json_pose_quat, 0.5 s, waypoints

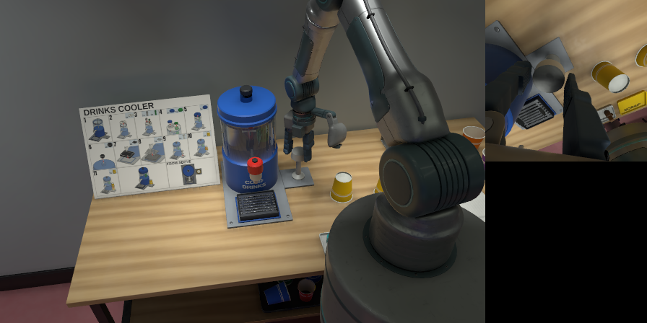R 537 -35 112, -8 -6 -99, -84 -54 10, 57. Base. Camera -355 441 936, 74 -22 -64, -33 -94 -6
{"arm": {"position": [0.537, -0.035, 0.112], "rotation": [0.046, 0.877, -0.478, -0.021], "gripper": 0.057}, "base": [0.000, 0.000, 0.000]}

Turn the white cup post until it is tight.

{"arm": {"position": [0.557, -0.046, 0.112], "rotation": [0.053, 0.998, -0.038, 0.007], "gripper": 0.017}}
